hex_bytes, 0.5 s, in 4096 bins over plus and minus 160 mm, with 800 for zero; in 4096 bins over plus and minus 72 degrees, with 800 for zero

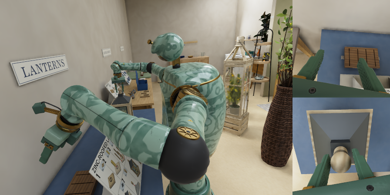R -265 364 1302, -2 100 0, -98 -2 -20, 42. L -322 288 414, -64 77 10, 17 1 98, 65. Base. Camera 689, -3 33 95, 99 10 0

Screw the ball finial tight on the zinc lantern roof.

8007FE7F9802801949FFF80080080080080080067D800800800
